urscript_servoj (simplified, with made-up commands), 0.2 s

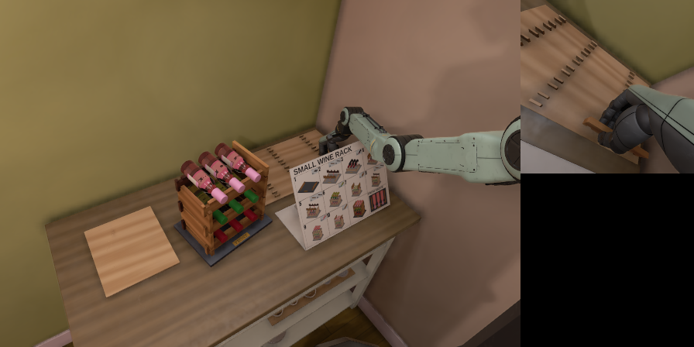R joints 6 42 36 3 -61 -19, 743 -52 51, -32 -10 -94, 93 16 -33, 10, tips 19 40 149, 31 69 150, 9 70 151, -13 49 74. Torso joints 833. Base. Camera -182 585 1012, 68 -24 -70, -28 -96 6
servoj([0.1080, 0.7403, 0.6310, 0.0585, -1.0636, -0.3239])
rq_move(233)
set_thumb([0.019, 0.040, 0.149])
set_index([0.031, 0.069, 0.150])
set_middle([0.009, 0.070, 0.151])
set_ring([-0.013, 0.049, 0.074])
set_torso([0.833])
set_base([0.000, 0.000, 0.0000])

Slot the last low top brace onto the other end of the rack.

servoj([0.1076, 0.7362, 0.6510, 0.0566, -1.0812, -0.3211])
rq_move(255)
set_thumb([0.019, 0.044, 0.148])
set_index([0.031, 0.068, 0.150])
set_middle([0.008, 0.067, 0.149])
set_base([0.000, 0.000, -0.0002])
